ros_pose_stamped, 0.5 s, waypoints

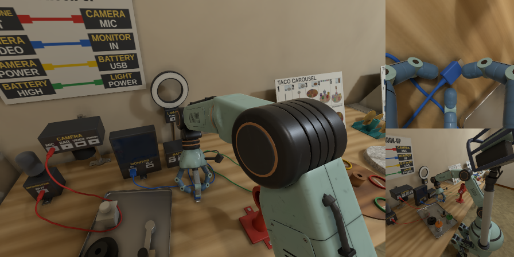R 406 68 9, -55 8 -83, -27 92 27, 34, tips 0 -25 132, 22 13 133, -21 14 132. Base. Camera 104 182 487, 78 -26 -56, -32 -95 0
pose: {position: {x: 0.4056, y: 0.0685, z: 0.0087}, orientation: {x: 0.172, y: -0.941, z: -0.092, w: 0.278}}
gripper: {position: 0.0345}
thumb: {thumb_x: 0.0000, thumb_y: -0.0249, thumb_z: 0.1322}
index: {index_x: 0.0221, index_y: 0.0127, index_z: 0.1328}
middle: {middle_x: -0.0214, middle_y: 0.0135, middle_z: 0.1324}
base: {forward: 0.0000, left: 0.0000, turn_left: 0.000}

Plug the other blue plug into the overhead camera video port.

pose: {position: {x: 0.4067, y: 0.0692, z: 0.0048}, orientation: {x: 0.176, y: -0.938, z: -0.099, w: 0.282}}
gripper: {position: 0.0168}
thumb: {thumb_x: 0.0000, thumb_y: -0.0184, thumb_z: 0.1328}
index: {index_x: 0.0127, index_y: 0.0071, index_z: 0.1329}
middle: {middle_x: -0.0139, middle_y: 0.0081, middle_z: 0.1330}
base: {forward: -0.0001, left: -0.0002, turn_left: 0.000}
